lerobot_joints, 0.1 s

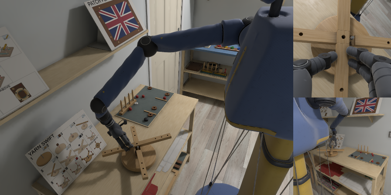R joints 84 -8 -124 59 -73 38 35, 688 151 109, -50 -6 -87, -46 87 20, 20, tips 0 -22 175, 15 18 177, -15 24 178. Torso joints 937. Base. Camera 282 994 1112, 25 -78 -58, -96 -28 -4
{"j1.pos": 84.1, "j2.pos": -8.4, "j3.pos": -124.4, "j4.pos": 58.8, "j5.pos": -73.1, "j6.pos": 37.9, "j7.pos": 35.0, "grip.pos": 13, "thumb_x.pos": 0.0, "thumb_y.pos": -22.0, "thumb_z.pos": 175.3, "index_x.pos": 15.2, "index_y.pos": 18.3, "index_z.pos": 177.1, "middle_x.pos": -15.2, "middle_y.pos": 23.6, "middle_z.pos": 178.3, "t1.pos": 937.4, "forward.pos": 0.0, "left.pos": 0.0, "turn_left.pos": 0.0}

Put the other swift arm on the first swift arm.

{"j1.pos": 84.1, "j2.pos": -8.4, "j3.pos": -124.3, "j4.pos": 58.9, "j5.pos": -73.1, "j6.pos": 37.8, "j7.pos": 35.0, "grip.pos": 4, "thumb_x.pos": 0.0, "thumb_y.pos": 0.2, "thumb_z.pos": 165.6, "index_x.pos": 15.2, "index_y.pos": 7.3, "index_z.pos": 173.1, "middle_x.pos": -15.2, "middle_y.pos": -3.4, "middle_z.pos": 166.3, "t1.pos": 937.4, "forward.pos": 0.0, "left.pos": 0.0, "turn_left.pos": 0.0}
